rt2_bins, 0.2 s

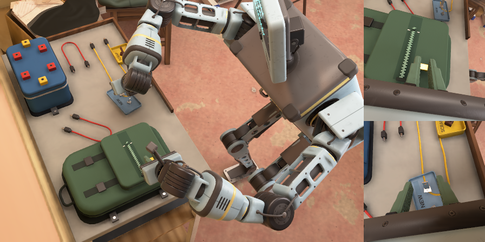R 582 -309 71, 4 -66 -75, -100 -5 0, 46. L 636 48 135, 0 -76 -66, -100 0 0, 15. Base. Camera 881 568 1173, -31 -47 -82, -88 48 6

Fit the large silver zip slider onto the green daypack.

0 128 127 123 128 128 127 185 128 128 128 128 128 128 255 128 128 128
